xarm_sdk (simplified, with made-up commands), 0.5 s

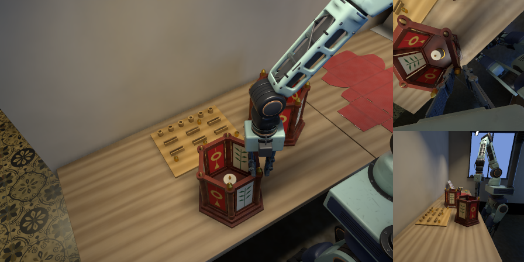R 271 241 236, 0 0 -100, -51 -86 0, 27. Base. Camera -110 579 984, 61 -25 -75, -48 -87 -10
arm.set_servo_cartesian([271.3, 240.9, 235.6, 179.7, 0.0, -30.6])
arm.set_gripper_position(167)
base.move(0.0, 0.0, 0.0)

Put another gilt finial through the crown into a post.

arm.set_servo_cartesian([271.0, 240.9, 256.8, 179.7, 0.0, -30.6])
arm.set_gripper_position(223)
